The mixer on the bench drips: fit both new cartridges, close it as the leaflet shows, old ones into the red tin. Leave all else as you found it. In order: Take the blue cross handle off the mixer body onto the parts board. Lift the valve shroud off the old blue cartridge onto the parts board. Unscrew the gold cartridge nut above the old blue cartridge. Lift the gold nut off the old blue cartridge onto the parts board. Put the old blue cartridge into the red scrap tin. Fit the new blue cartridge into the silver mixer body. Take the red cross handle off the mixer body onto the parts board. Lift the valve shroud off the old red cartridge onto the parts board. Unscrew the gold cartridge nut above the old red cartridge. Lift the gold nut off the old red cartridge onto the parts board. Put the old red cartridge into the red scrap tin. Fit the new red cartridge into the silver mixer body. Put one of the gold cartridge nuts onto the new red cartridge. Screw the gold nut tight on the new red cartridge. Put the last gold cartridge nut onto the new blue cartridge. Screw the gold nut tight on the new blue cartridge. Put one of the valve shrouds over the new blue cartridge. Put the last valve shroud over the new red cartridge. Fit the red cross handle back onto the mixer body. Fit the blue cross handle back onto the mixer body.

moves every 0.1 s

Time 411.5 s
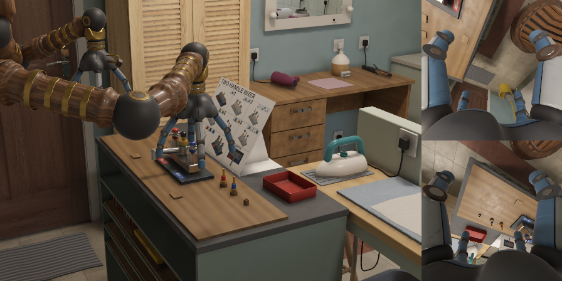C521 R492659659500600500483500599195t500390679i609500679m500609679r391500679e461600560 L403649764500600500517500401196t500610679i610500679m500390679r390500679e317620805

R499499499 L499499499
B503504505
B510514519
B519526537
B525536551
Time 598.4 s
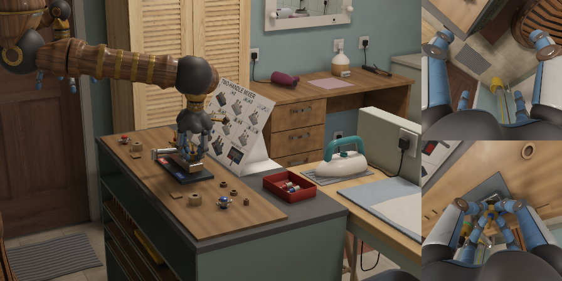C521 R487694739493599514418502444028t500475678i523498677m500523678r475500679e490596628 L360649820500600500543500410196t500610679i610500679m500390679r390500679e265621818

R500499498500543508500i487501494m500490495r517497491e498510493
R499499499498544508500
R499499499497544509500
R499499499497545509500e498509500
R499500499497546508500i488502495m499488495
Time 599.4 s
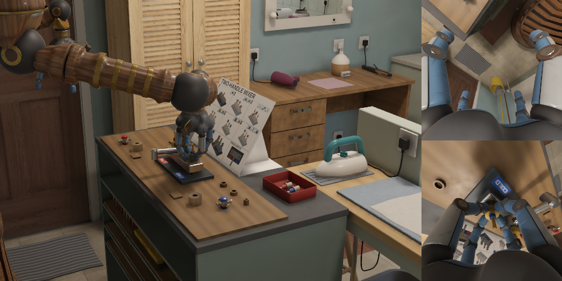C521 R487694739492598517464481591028t500477677i523498679m501525679r476500678e488606624 L360649820500600500543500410196t500610679i610500679m500390679r390500679e265621818

R499499498497546509500e497511499
R499500498497546509500
R499499498496546509500t500507497i486503492m496485492r515498493e497510502
R499499498496547509500
R499499499497547508500
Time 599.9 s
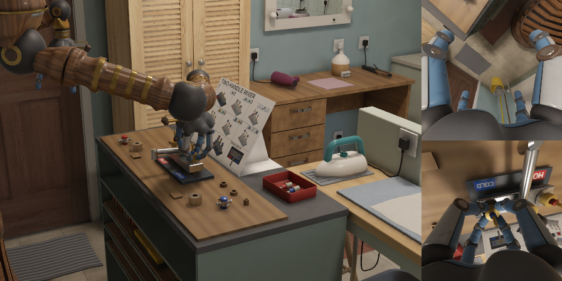C521 R487694739492598517552490585028t500477678i524499679m500524678r477500678e486612623 L360649820500600500543500410196t500610679i610500679m500390679r390500679e265621818

R499499498497546508500e496512501
R500500498497546509500i484504492m497486493r513498494
R500500498497546509500e495513502
R499499498496547509500
R499499498496547509500m497488494e495514502
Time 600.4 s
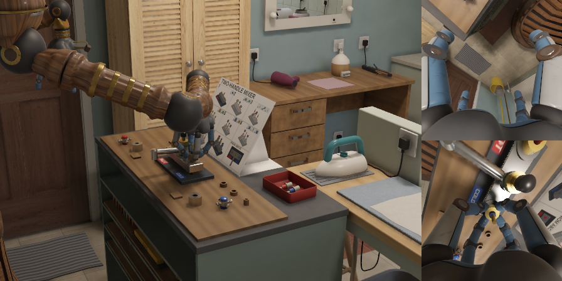C521 R487694739492598517599506511027t500476678i525500679m500523678r477500678e484619623 L360649820500600500543500410196t500610679i610500679m500390679r390500679e265621818

R499500498497546509500
R499499498497544508500e494514502
R499500498497542508500t500509495i484502492m498490496
R499500498497533506500
R499500498498522504500t500508496i487502494m498492497r511500495e498505503
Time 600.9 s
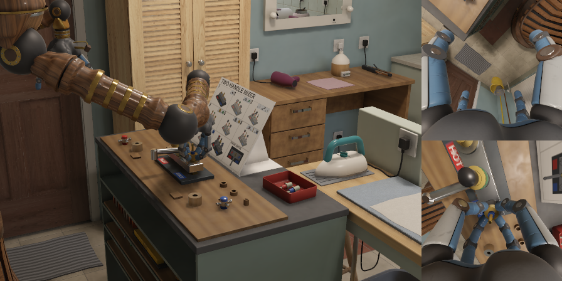C521 R487694739492598517575518436027t500475679i524499679m500523677r477499678e480627623 L360649820500600500543500410196t500610679i610500679m500390679r390500679e265621818

R499499498499511502500t500504498i494501498m499497499r505500498
Rt500499500i500501500m500501500r500500499
R499499498i501501500r499500500
Rt500499500i502501500m500502500r498500500
R499498499t500498500i502500500m500502500r498500500
R500497499t500496500i503500500m500504500r496500500
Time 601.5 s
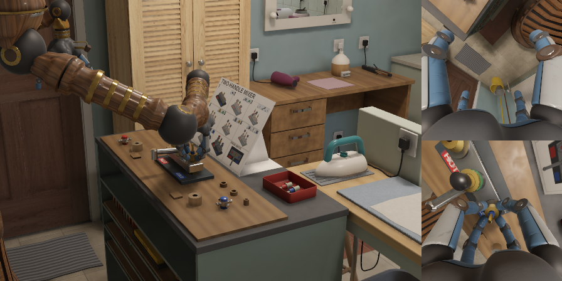C521 R487693738492598517568518429033t500473679i527500680m500525677r475499678e480627623 L360649820500600500543500410196t500610679i610500679m500390679r390500679e265621818

R500497498501495499500i503500499m500503500
R500496498502488498500i503500499r497500500
R500496498504476496500m500502501r497500500
R500496498505466494500m500502501e505489497
R500497498505459493500m500502501e506486498
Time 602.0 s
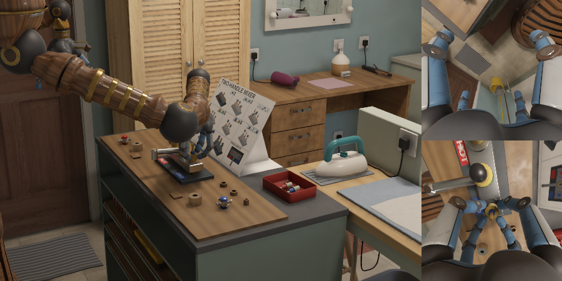C521 R487692738491598519589516458040t500469679i530500679m500529678r470499678e482624621 L360649820500600500543500410196t500610679i610500679m500390679r390500679e265621818

R499498499504456492500m500502501
R499499499505455491500e506486502
R499500499505454491500
R500499498504454491500
R499499498504454491500e505487503
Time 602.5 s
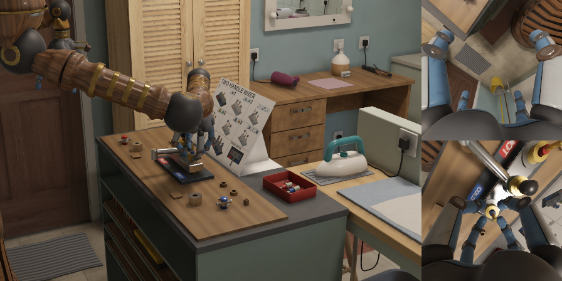C521 R487692738491598519590500544041t500469679i531500679m500530679r469499678e485617621 L360649820500600500543500410196t500610679i610500679m500390679r390500679e265621818

R500499499505454491500
R500499499505453491500e504489503
R500499499504454491500
R500499498504454491500e504488504
R499499498505454491500
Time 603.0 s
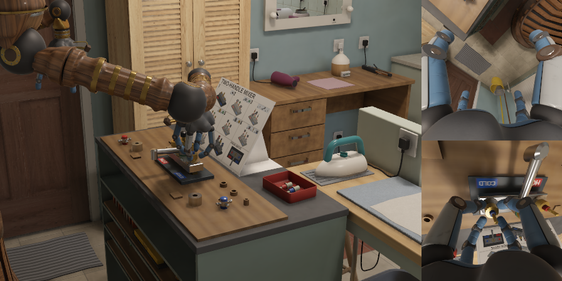C521 R487692738491598519520483596041t500469679i531500679m500530679r469499678e487610621 L360649820500600500543500410196t500610679i610500679m500390679r390500679e265621818

R499499499505454491500e503490503
R499499499504454491500
R500499499504454490500e503490504
R499499498505454491500
R499499498505454491500e502492501
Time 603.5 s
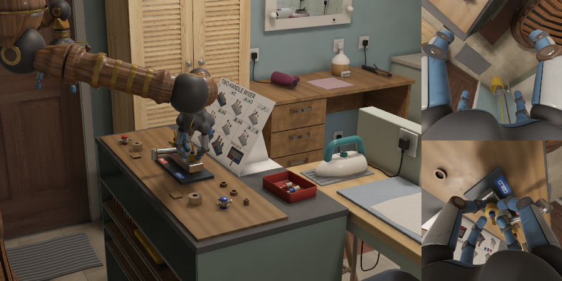C521 R487691738490598519434479572041t500469679i531500679m500530679r469499678e488605622 L360649820500600500543500410196t500610679i610500679m500390679r390500679e265621818

R500499499505454490500
R500499499504454491500e502492504
R499499499504454491500
R500499499505455491500e502492503
R500499498505456491500
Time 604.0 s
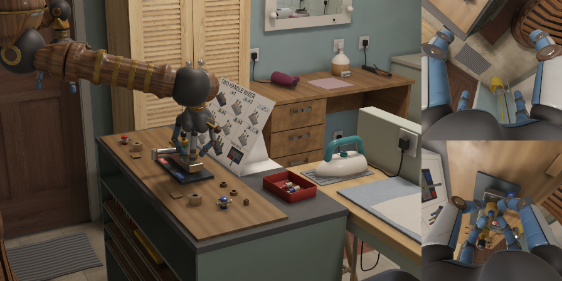C521 R487691739490598519400490500041t500469679i531500679m500530679r469499678e490600623 L360649820500600500543500410196t500610679i610500679m500390679r390500679e265621818

R500499498504456491500
R499500498504455491500e501495504
R499502499504456491500
R499504500503460491500t500501499e501496507
R499504499501469493500t500506499i495500500m500495500r504501500e501496508
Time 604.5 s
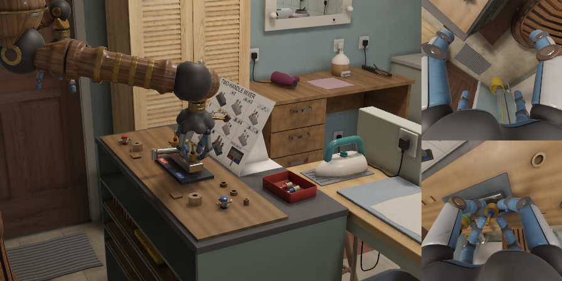C521 R487693738491598518441510420041t500470679i531500679m500530679r469499678e490597624 L360649820500600500543500410196t500610679i610500679m500390679r390500679e265621818

R499502499501479496500t500505500e501496508
R499501499501489498500t500504500i495500500m500495500r504500500
R500500499500496499500t500499500i495500500m500495500r504500500
Ri495500500m500495500r504500500
Ri500501500m500494500r504500500
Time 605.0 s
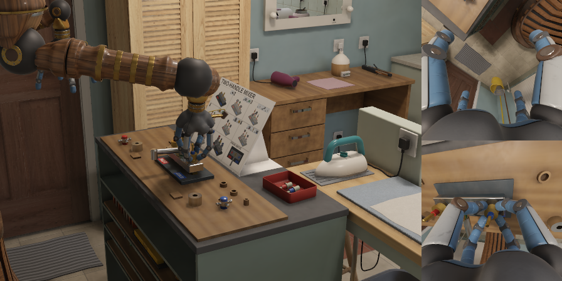C521 R487694739492598517459512409031t500473679i524500680m500524680r475500679e490596626 L360649820500600500543500410196t500610679i610500679m500390679r390500679e265621818

Rt500501499i497500498m500497498r501500499
R500500499500505501500t500506498i491500496m500492495r507500496
R500500499500512502500t500509497i486500494m500487493r512500494
R500499499499522503500t500506498i489501495m500489495r510500496
R499499499497532505500
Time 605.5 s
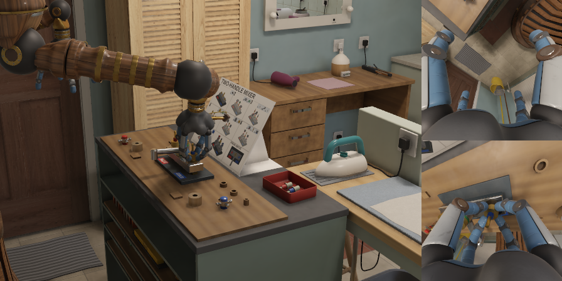C521 R487694739492598517437509423028t500475678i523500679m500523679r476501679e490597625 L360649820500600500543500410196t500610679i610500679m500390679r390500679e265621818

R499499499497540507500t500505497i489501495m500488494r511499495e499506501
R499499499497544508500t500507497i487501494m500487493r512499494
R500499498496546509500t500508496i485501492m499484491r514499492e499506502
R500499498496546509500
R499499499496546508500
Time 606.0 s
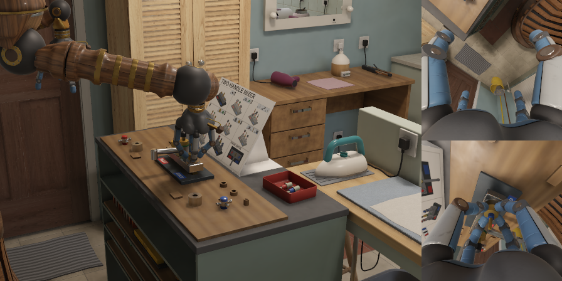C521 R487694739492598517400492498027t500477677i523500678m500523679r476501678e490600625 L360649820500600500543500410196t500610679i610500679m500390679r390500679e265621818

R499499498496547508500t500506497e498508500
R499499498497547509500
R500499498497546509500e498509500
R500499498496546509500
R500499498496546509500
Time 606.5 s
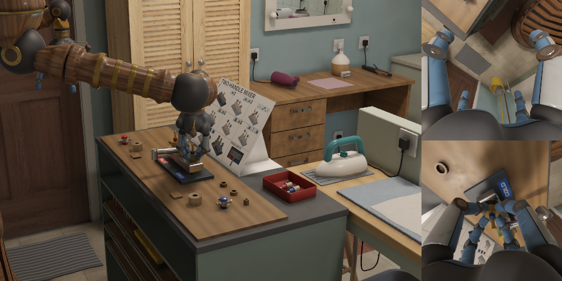C521 R487694739492598517439482577027t500477677i523500679m500523679r476501678e488605624 L360649820500600500543500410196t500610679i610500679m500390679r390500679e265621818

R500499498496546509500e497510501
R499500498496546508500
R499500498496546508500t500505498i485502492r513498494e497510500
R499499498497546509500
R500500498497547509500e496512500
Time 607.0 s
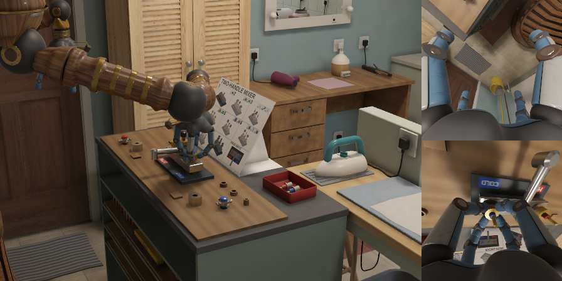C521 R487693739492598517526485595027t500476677i523500679m501523679r477501677e487611623 L360649820500600500543500410196t500610679i610500679m500390679r390500679e265621818

R500500498496547509500
R499500498496546508500e496512501
R499500498497546508500i484502491m497484491r511498495
R499500498497546509500e495514500
R499500498497546509500t500507497i483503491m497485492r510499496
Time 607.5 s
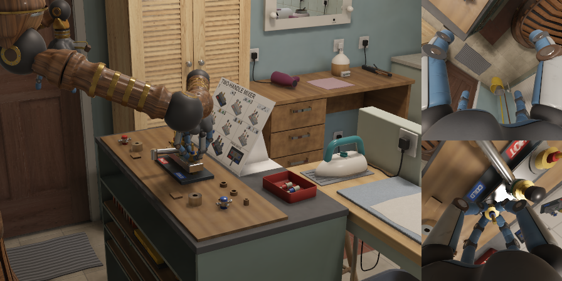C521 R488693739492598517592501538027t500475678i524500679m501522678r478500676e484618623 L360649820500600500543500410196t500610679i610500679m500390679r390500679e265621818

R498500498496546508500e494514501
R498500498496546509500
R498500498497546509500e493516501
R498501498497545508500
R498501498497541507500t500508496i483502491m499486494r510502496e494513502
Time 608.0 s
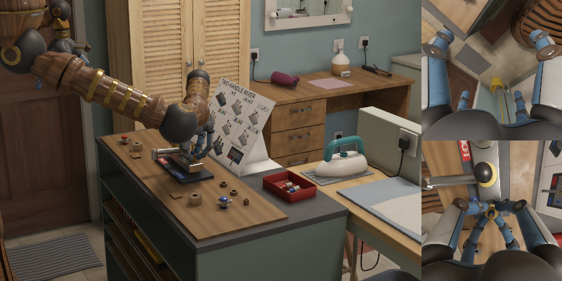C521 R488693739492598517590514460026t500475678i523500679m499521677r477499677e481626623 L360649820500600500543500410196t500610679i610500679m500390679r390500679e265621818

R498500499498533506500
R498501499499522504500
R498501499499512503500t500504498i492501496m500493497r506501497
R498500499t500499500i501500500m501500500r501500500
Ri501500500m500501500r499500500
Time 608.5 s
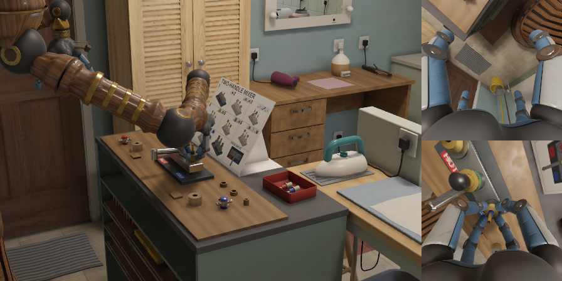C521 R488693738492598517568518429029t500473679i525500679m500522678r476499678e479630623 L360649820500600500543500410196t500610679i610500679m500390679r390500679e265621818

R498500499501500500500t500499500i501500500m500502500
R499499499t500498499i502500499m500502499r498500499
R499498499t500497500i502500500m500502500r497500500
R499497499500496500500i504500500m500503500r496500500
R500496498502490499500i502500500r498500500
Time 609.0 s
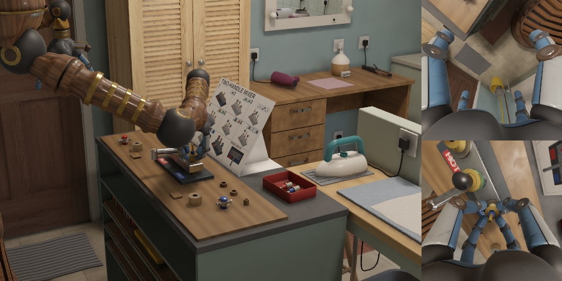C521 R487693739491598517571518432035t500471679i528500679m500526678r472499678e479630623 L360649820500600500543500410196t500610679i610500679m500390679r390500679e265621818

R500496498503480497500i503500500m500503500r499500500e504491497
R500496498504469494500t500499500m500503500r498501500e506487497
R500496498505461493500m500503501r498501501e507486497
R499498498505456492500r498501501e507486499
R500499499505454491500m500502501
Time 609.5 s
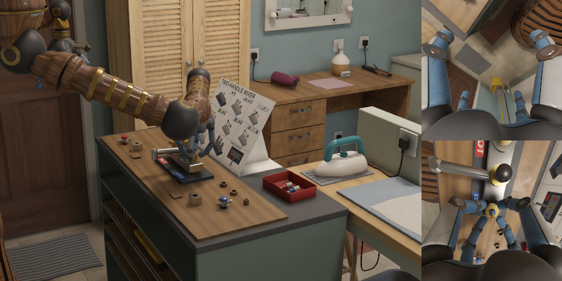C521 R487691738491598519599510495040t500470679i530500679m500529679r470500679e482623621 L360649820500600500543500410196t500610679i610500679m500390679r390500679e265621818

R500499499505454491500e506486501
R499499499504454491500r499500500
R499499498504454491500
R499499498505454491500e505488502
R500499498505454491500
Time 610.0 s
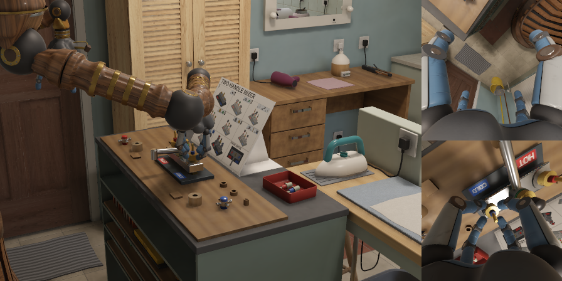C521 R487691738491598520565491575041t500470679i530500679m500530679r469500679e485616620 L360649820500600500543500410196t500610679i610500679m500390679r390500679e265621818

R500499499504454491500e504488502
R500499499504454491500
R500499499504454491500e504488503
R499500499504454491500
R499499499505454491500e503490502
